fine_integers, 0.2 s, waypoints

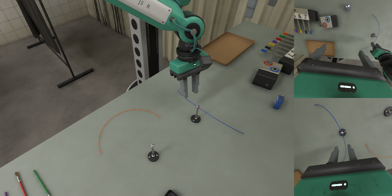R 552 -310 909, 20 -3 -98, -14 -99 0, 30. L 573 -66 1116, 0 0 -100, 0 -100 0, 110. Base. Camera 842 -665 1347, -59 38 -72, 59 80 -6
55239,-30970,90950,31029,-2192,3138,3000,57286,-6586,111581,-31396,-2,39,11000,0,0,0

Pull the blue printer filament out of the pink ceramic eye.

55327,-31190,91044,31020,-2188,3162,3000,57229,-6541,111605,-31407,-3,18,11000,-119,262,-1
